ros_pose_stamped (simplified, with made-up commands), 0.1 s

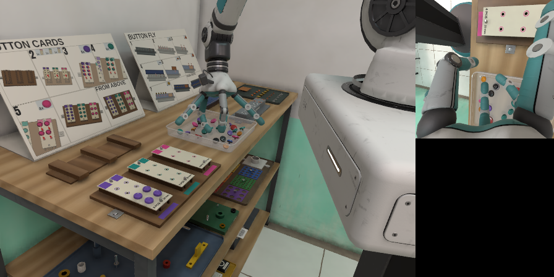R 317 -372 77, -13 38 -91, 31 -86 -41, 48, tips 0 -32 147, 113 -37 129, 19 26 146, -19 26 146, -113 -36 129. Base. Camera 264 410 393, 9 -91 -41, -99 -13 8
pose: {position: {x: 0.3169, y: -0.3723, z: 0.0767}, orientation: {x: -0.963, y: -0.169, z: 0.033, w: 0.205}}
gripper: {position: 0.0481}
thumb: {thumb_x: 0.0000, thumb_y: -0.0324, thumb_z: 0.1465}
index: {index_x: 0.1131, index_y: -0.0369, index_z: 0.1289}
middle: {middle_x: 0.0188, middle_y: 0.0257, middle_z: 0.1463}
ring: {ring_x: -0.0188, ring_y: 0.0258, ring_z: 0.1465}
little: {little_x: -0.1132, little_y: -0.0363, little_z: 0.1287}
base: {forward: 0.0000, left: 0.0000, turn_left: 0.000}

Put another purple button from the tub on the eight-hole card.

pose: {position: {x: 0.3007, y: -0.4221, z: 0.0750}, orientation: {x: -0.967, y: -0.168, z: 0.032, w: 0.188}}
gripper: {position: 0.0486}
thumb: {thumb_x: 0.0000, thumb_y: -0.0326, thumb_z: 0.1463}
index: {index_x: 0.1130, index_y: -0.0366, index_z: 0.1290}
middle: {middle_x: 0.0191, middle_y: 0.0259, middle_z: 0.1464}
ring: {ring_x: -0.0191, ring_y: 0.0259, ring_z: 0.1465}
little: {little_x: -0.1133, little_y: -0.0362, little_z: 0.1286}
